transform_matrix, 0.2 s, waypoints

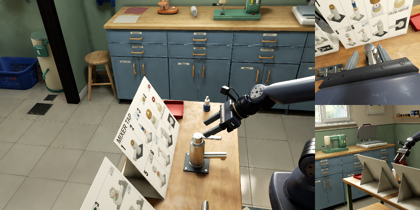R 412 -124 992, 76 -7 -65, -10 -100 -1, 59. Camera 501 655 1649, 9 -81 -58, -100 -7 -6
matrix: 0.646 -0.096 0.758 0.412 -0.066 -0.995 -0.070 -0.124 0.761 -0.005 -0.649 0.992; gripper: 0.059

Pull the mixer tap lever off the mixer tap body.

matrix: 0.646 -0.095 0.758 0.437 -0.066 -0.995 -0.069 -0.127 0.761 -0.006 -0.649 0.973; gripper: 0.058
